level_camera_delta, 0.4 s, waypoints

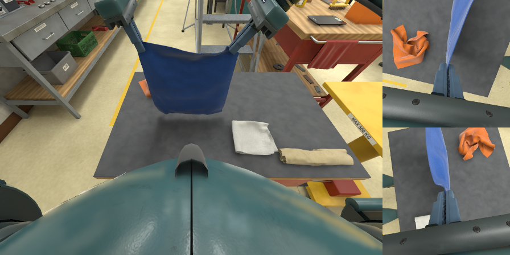R 119 193 412, -54 84 8, 1 -9 100, 3. L -143 193 417, 20 97 9, 0 10 -100, 2. Base. Head 0 54. Camera 1299, 0 81 58, 100 0 0

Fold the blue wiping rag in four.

R500506521500500500503 L500506521501500500501 B500500500
